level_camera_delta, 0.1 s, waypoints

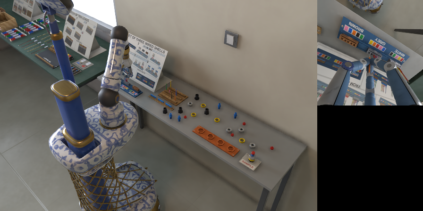R -269 1221 1728, 0 100 -1, -71 1 71, 0, tips 0 -8 146, 4 2 146, -7 4 146. Base. Camera 2099, -3 66 75, 100 4 0

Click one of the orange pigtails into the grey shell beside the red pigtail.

R499509502501500500501t500508496i491494494m510493494 B500500500
